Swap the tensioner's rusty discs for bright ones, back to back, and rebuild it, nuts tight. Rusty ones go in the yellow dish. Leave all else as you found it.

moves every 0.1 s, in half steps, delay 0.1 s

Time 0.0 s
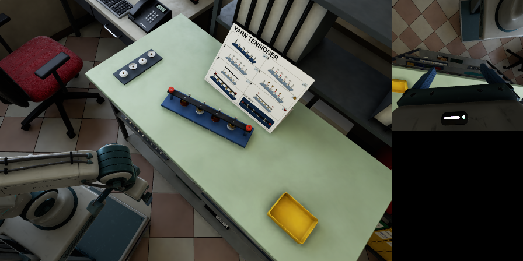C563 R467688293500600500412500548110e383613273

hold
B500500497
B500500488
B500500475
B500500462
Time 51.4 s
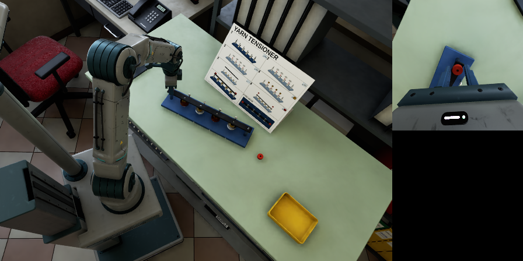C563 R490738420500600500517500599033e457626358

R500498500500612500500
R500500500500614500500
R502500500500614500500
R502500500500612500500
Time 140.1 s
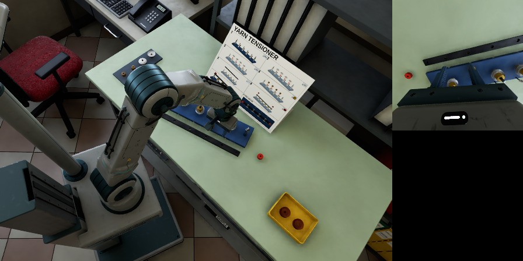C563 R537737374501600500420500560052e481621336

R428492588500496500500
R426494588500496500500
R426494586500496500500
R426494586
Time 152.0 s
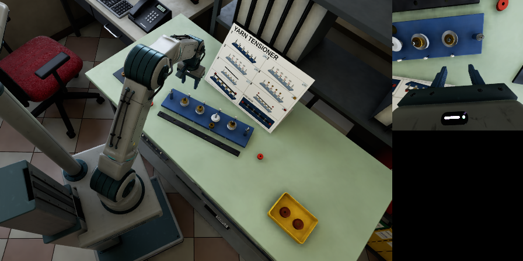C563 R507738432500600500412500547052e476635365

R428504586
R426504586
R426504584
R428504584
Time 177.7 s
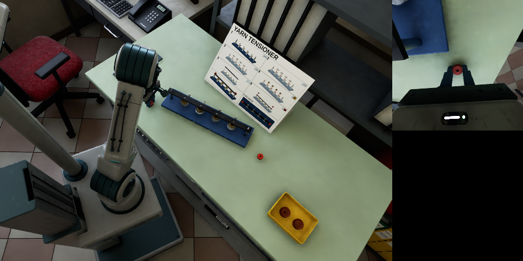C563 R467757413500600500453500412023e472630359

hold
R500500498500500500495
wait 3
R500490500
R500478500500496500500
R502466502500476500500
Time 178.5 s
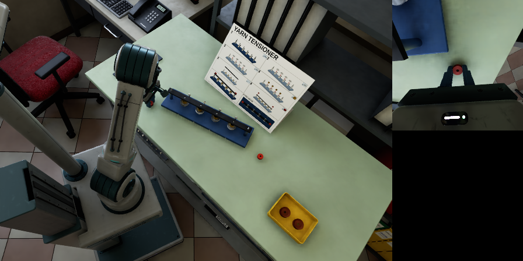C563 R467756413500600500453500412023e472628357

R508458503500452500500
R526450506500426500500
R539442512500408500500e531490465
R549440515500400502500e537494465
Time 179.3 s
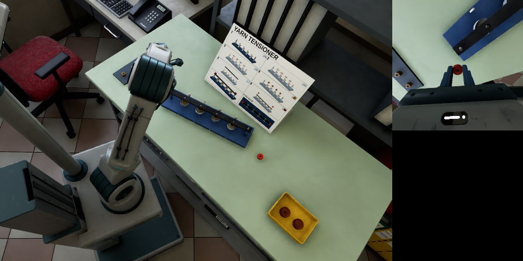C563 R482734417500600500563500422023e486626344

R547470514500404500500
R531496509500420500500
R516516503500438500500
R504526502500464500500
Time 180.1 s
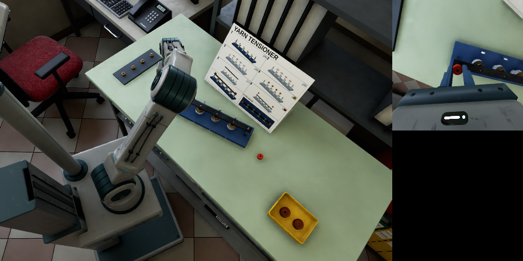C563 R491733420500600500599500485023e496632344

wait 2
R500502498
R500504498
R500506500
R500508500
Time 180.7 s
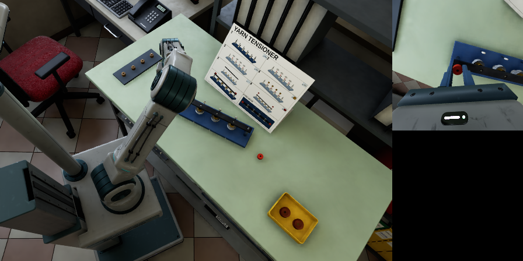C563 R491734420500600500599500485023e496632344

R500510500
R500510500
R500510500
R500508500
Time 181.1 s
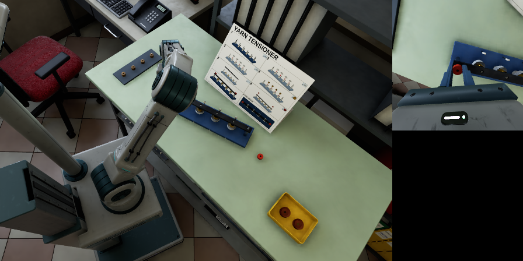C563 R491736420500600499599500485023e497633345

hold
hold
R498502500500546500500
R498502500500594500500
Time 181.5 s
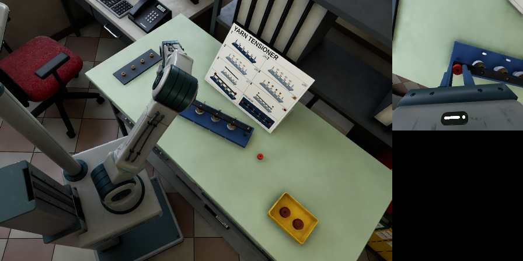C563 R491737420500600500598500482023e495632345

R498502500500612500500
R500502500500614500500
R498502500500614500500
R498502500500614500500
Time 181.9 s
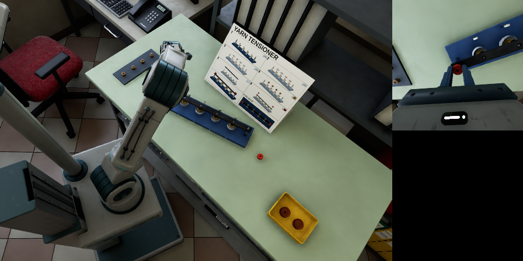C563 R491737420500600500554500416023e488629347

R498502500500614500500
R498502500498614500500
R498502502498614500500
R498502502498614500500
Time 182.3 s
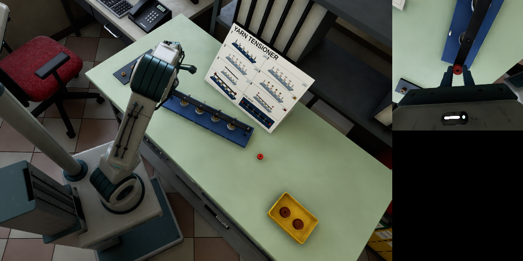C563 R491737419500600500474500403023e481627349

R500502502498614500500
R500502502500614500500
R500502502500614500500
R500502502500614500500
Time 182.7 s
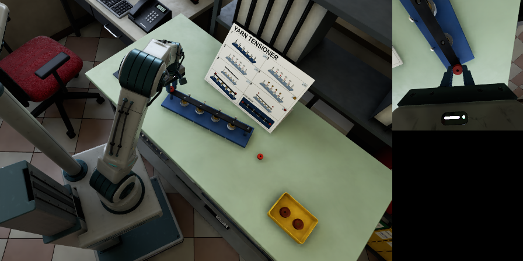C563 R491737419500600500411500455023e475626351

R500502502500614500500
R500502502500614500500
R500502502500614500500
R500502502498614500500
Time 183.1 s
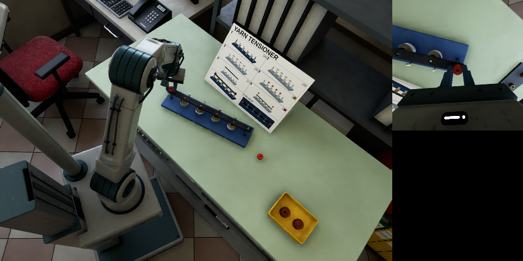C563 R491737419500600500407500536023e469625353

R500502502498614500500
R502502502500614500500e468502515
R502502502500614500500
R502502502500614500500
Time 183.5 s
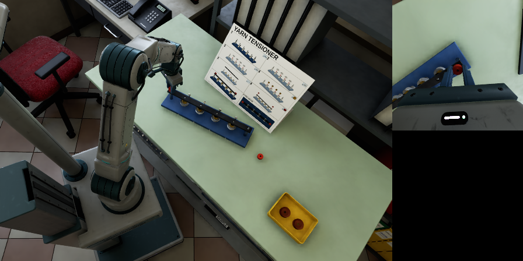C563 R490737419500600500464500593023e463625355

R502502502500614498500
R502502502500614498500
R502502500500614500500
R502502500500614500500
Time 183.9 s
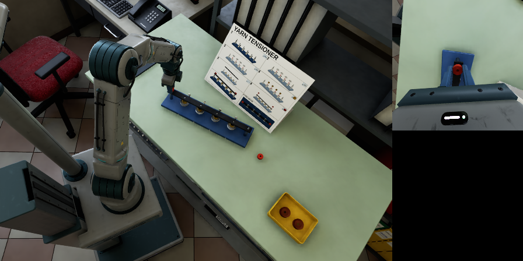C563 R490737420500600500546500589023e457626358

R502502500500614500500
R502502500500614500500
R502502500498614500500
R502502500498614500500
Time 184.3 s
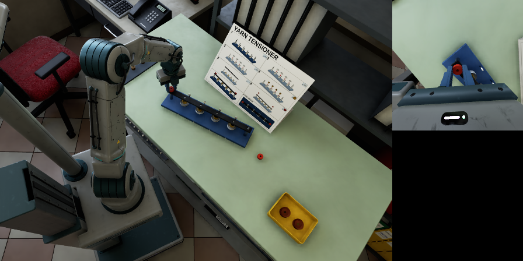C563 R490737420500600500597500526023e451627360

R502502500500614500500
R502502500500606500500e452518524
R502502500500568500500
R502502500500526498510
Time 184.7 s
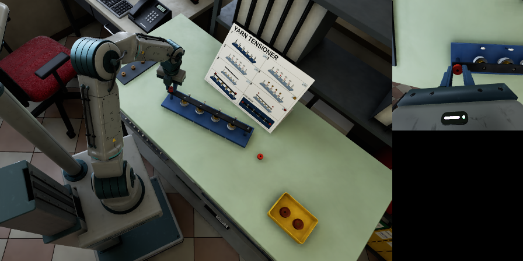C563 R491737420499600500587501450023e444630364

hold
R500502500
hold
R500500500500492500500
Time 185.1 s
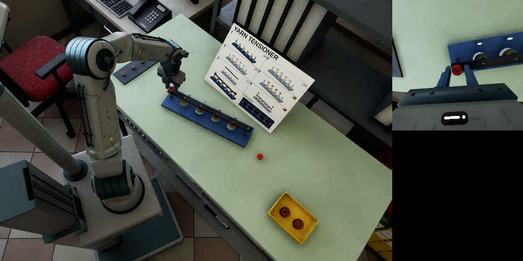C563 R491737420500600500584500446033e443630364

R500500500498454500500
R500500500498412500500
R500498498500390502500
R500498498500386502500
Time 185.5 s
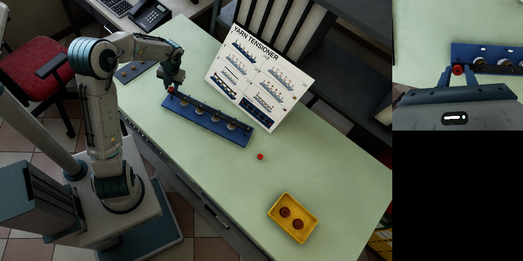C563 R491737420500600500599500486033e448628362

R500500500500386500500
R500500500502386500500
R500500500500386502500
R500500500500388500500
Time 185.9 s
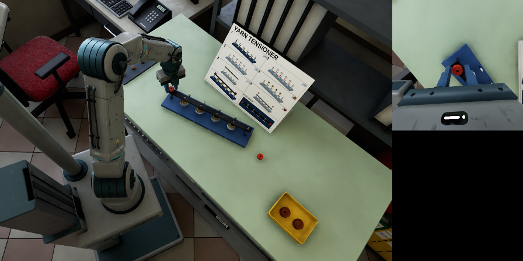C563 R491737420500600500576500565033e455626359

R500500500500388500500
R500500500500386502500
R500500500500386502500
R500500500500386500500
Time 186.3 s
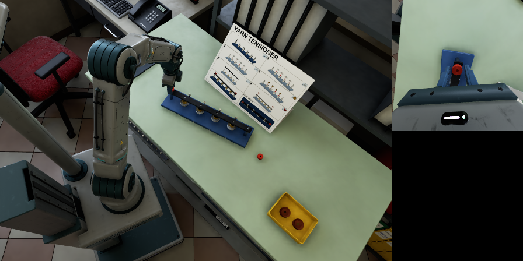C563 R491737420500600500503500600033e461626357

R498500498500388500500e519498492
R500500498500388500500
R500500500500386502500
R500500500500386502500
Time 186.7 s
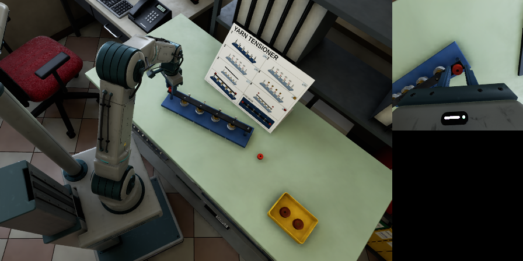C563 R491737420500600500428500569033e466625355

R500500500500386500500
R500500500500386500500
R500500500500388500500
R500500500500388500500
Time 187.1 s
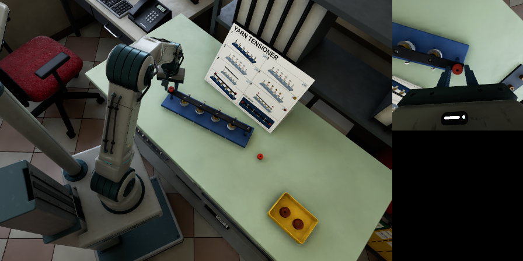C563 R491737420500600500400500492033e472626353

R500500498502386500500
R500500498502386502500
R500500500500388502500
R500500500500388500500e523504494
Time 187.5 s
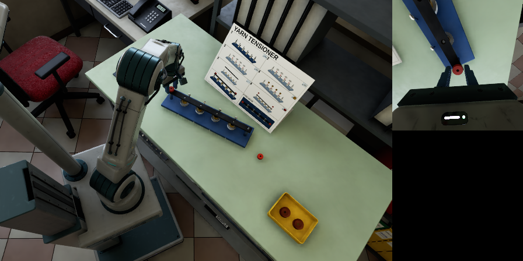C563 R491737419500600500439500421033e478626351

R500500500500386500500
R500498500502386500500
R500500500502386500500
R500500500500386500500
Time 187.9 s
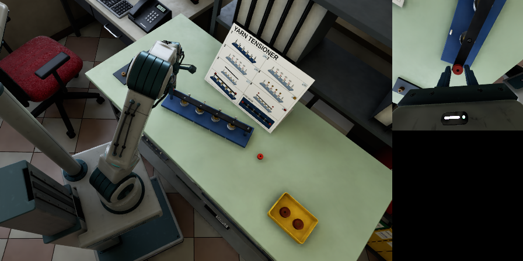C563 R491737420500600500518500402033e484628349

R498500500500388500500
R500500500502388500500
R500500498502386500500
R500500498500394500500
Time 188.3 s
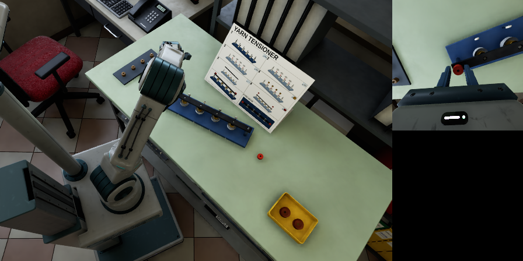C563 R491737420500600500585500448033e491630346

R500500500500434500500
R500500500500476502500
hold
R500500500500500500486
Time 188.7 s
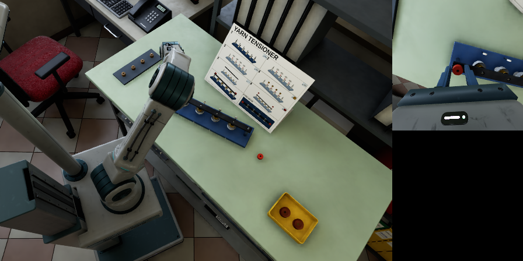C563 R491737420500600500599500485033e495632346

hold
hold
hold
R500500500500500500493
R500500500500500500504
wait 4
R500500500500546500500
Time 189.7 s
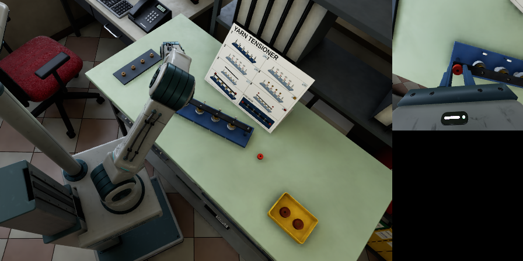C563 R491737420500600500599500485024e495632346

R500500500500594500500
R500500500498614500500
R500500500498614500500
R500500500498612500500e457486512
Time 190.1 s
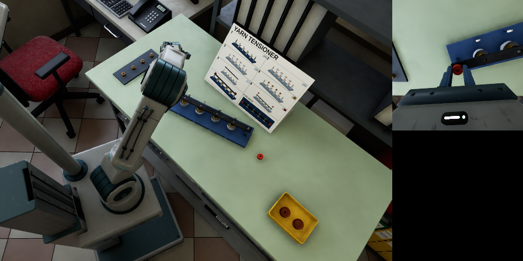C563 R491737420499600500562500422024e488629347

R500500500498612498500
R500500500498614498500
R500500500498614500500
R500500502498614500500
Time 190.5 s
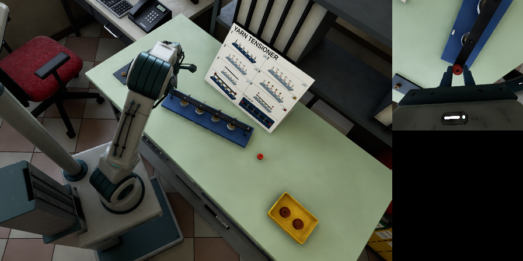C563 R491737419500600500484500401024e480627350

R500500502498614500500
R500500502500614500500
R500500502500612500500
R500500502498612500500
